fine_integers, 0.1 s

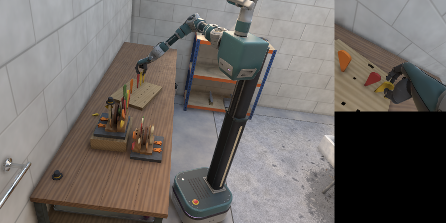R 379 -598 128, 3 -2 -100, 74 -68 4, 21, tips 15 30 124, 24 66 125, 6 65 125, -10 40 65, -21 39 59. Base. Camera 948 1086 960, -37 -75 -54, -92 37 13
37916,-59769,12778,28464,12506,242,2050,1549,2988,12370,2360,6579,12494,580,6499,12478,-964,4014,6549,-2100,3900,5893,0,0,0

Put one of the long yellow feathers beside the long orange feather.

37853,-59738,12338,28448,12485,264,1450,1549,3588,12170,2360,6279,12394,580,6099,12378,-964,4014,6449,-2100,3900,5793,3,-5,0
